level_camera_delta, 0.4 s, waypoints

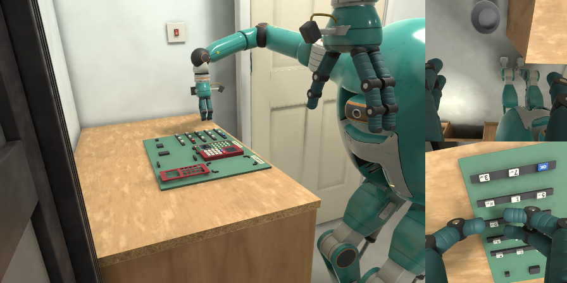R -44 290 1074, 1 100 -5, 23 -6 -97, 19, tips 0 -21 129, 12 15 130, -12 15 130. L 198 111 434, 0 100 0, -31 0 95, 126, tips 0 75 145, 12 -74 147, -12 -74 147. Base. Camera 354, -2 33 94, 100 5 0

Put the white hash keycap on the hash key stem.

R497525508500501500494t500505499i500499500m500498501 L500500500
